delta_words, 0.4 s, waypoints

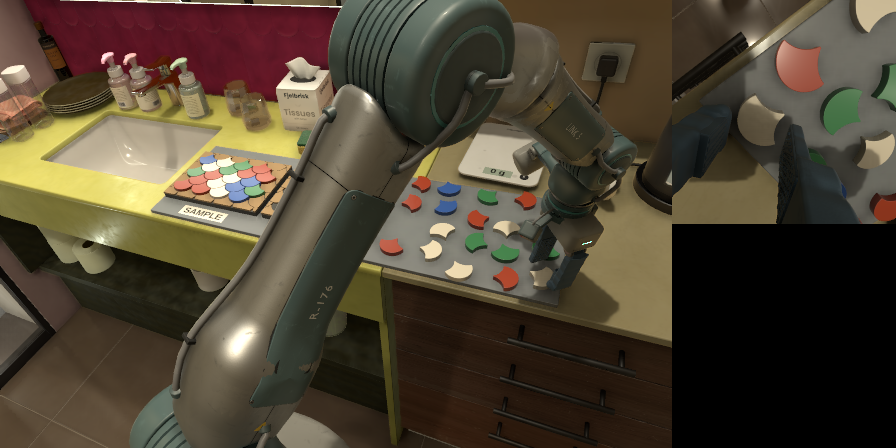R 275 632 573, -4 98 18, -25 -19 95, 43. Base. Camera 1500, -8 67 74, 99 12 0

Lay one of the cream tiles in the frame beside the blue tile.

R left 2 down 21 away 1 ccw 1 B500500500
